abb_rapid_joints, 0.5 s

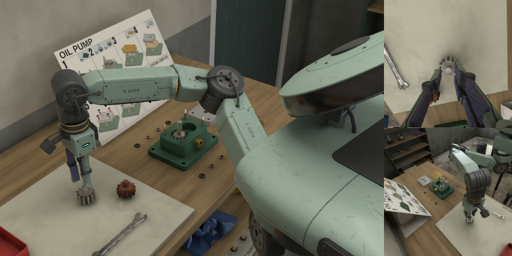R joints 27 113 -78 96 -65 99 -15, 667 211 93, 0 0 -100, 100 -4 0, 25. Torso joints 581. Base. Camera -154 598 848, 61 -55 -57, -67 -75 1
MoveAbsJ [27.0,113.3,-77.8,95.6,-65.3,98.9,-14.7], vmax, fine, tool0;
g_MoveTo 25.0;
Set_torso [581.2];
Set_base [0.0,0.0,0.0];

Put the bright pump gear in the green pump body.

MoveAbsJ [27.4,111.2,-79.9,98.3,-67.4,96.3,-13.8], vmax, fine, tool0;
Set_base [-0.1,0.0,0.0];
